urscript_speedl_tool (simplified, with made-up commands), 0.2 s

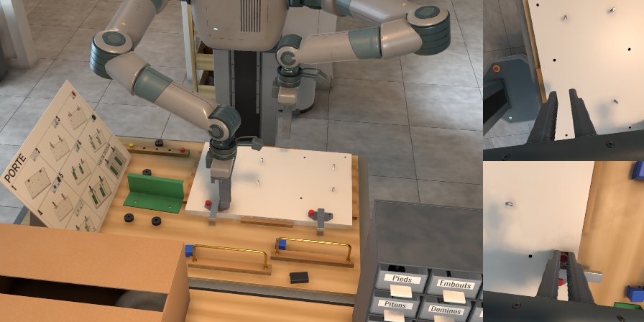R -51 1083 1118, 0 100 0, -15 0 -99, 12. L 120 1003 1318, 0 100 0, -13 0 -99, 21. Base. Camera 1935, -1 65 76, 100 1 0

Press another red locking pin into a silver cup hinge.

right: speedl(in_tool([-0.002, 0.000, 0.013, 0.00, 0.00, 0.00]), a=5)
right: rq_move(255)
left: speedl(in_tool([-0.001, -0.002, -0.001, 0.00, 0.00, 0.00]), a=5)
left: rq_move(213)
set_base([0.000, 0.000, 0.00])
